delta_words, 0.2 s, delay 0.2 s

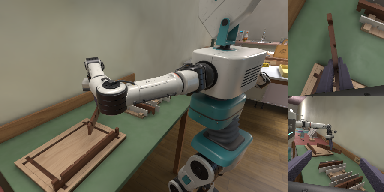R 393 213 1054, -91 7 -41, -42 -3 91, 128. L -237 425 741, -6 95 29, 100 6 3, 11. Base. Camera 538, 1 44 90, 100 -2 0

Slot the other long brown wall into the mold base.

R right 0 L left 76 near 85 cw 19 tipleft 2 close 11 B500500500
